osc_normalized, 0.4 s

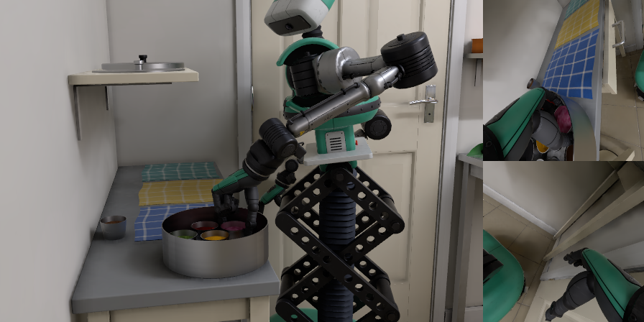R 193 -256 604, -16 -4 -99, 97 17 -17, 96, tips 15 -12 123, 21 106 124, 4 106 125, -13 107 122, -28 104 102. L 198 545 858, 6 13 -99, -85 52 2, 33, tips 15 -14 124, 15 -80 126, 6 -45 63, -11 -42 56, -22 -42 51. Base. Camera 28 1522 1211, 15 -97 -21, -99 -15 -2

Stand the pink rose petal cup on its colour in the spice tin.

[0.000, 0.000, 0.000, 0.000, 0.000, 0.000, -1.00, 0.000, 0.000, 0.000, 0.000, 0.000, 0.000, 0.000, 0.000, 0.000, 0.000, 0.000, 0.000, 0.000, 0.000, 0.000, -0.004, 0.005, -0.002, 0.000, 0.000, 0.000, 0.20, -0.001, 0.035, 0.000, -0.001, -0.027, 0.000, 0.000, 0.000, 0.000, 0.000, 0.000, 0.000, 0.000, 0.000, 0.000, 0.000, 0.000, 0.000]
